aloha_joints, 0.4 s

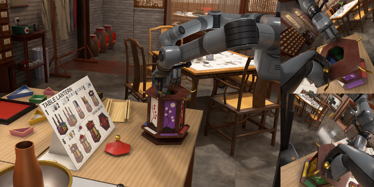R joints 77 54 -76 103 120 -60 -59, 494 -18 258, 0 0 -100, -40 92 0, 17, tips 16 30 123, 25 64 124, 6 64 124, -13 40 60. L joints 78 82 -91 124 91 -32 -4, 520 154 248, -1 1 -100, -51 86 1, 10, tips 18 -34 122, 25 -61 124, 6 -60 123, -13 -40 60. Torso joints 790. Base. Camera 287 1460 712, 23 -91 -33, -97 -26 3
[1.356, 1.440, -1.582, 2.164, 1.591, -0.563, -0.067, 0.10, 0.018, -0.034, 0.122, 0.025, -0.061, 0.124, 0.006, -0.060, 0.123, -0.013, -0.040, 0.060, 1.352, 0.936, -1.329, 1.800, 2.100, -1.054, -1.028, 0.18, 0.016, 0.030, 0.123, 0.025, 0.064, 0.124, 0.006, 0.064, 0.124, -0.013, 0.040, 0.060, 0.790, 0.000, 0.000, 0.000]

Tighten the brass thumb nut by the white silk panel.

[1.303, 1.286, -1.385, 1.870, 2.174, -0.944, -1.027, 0.00, 0.017, -0.035, 0.122, 0.025, -0.060, 0.123, 0.006, -0.062, 0.123, -0.013, -0.041, 0.057, 1.494, 1.115, -1.600, 2.113, 1.657, -0.596, -0.152, 0.03, 0.019, 0.041, 0.120, 0.025, 0.058, 0.122, 0.006, 0.060, 0.122, -0.013, 0.041, 0.058, 0.790, 0.000, 0.000, 0.000]
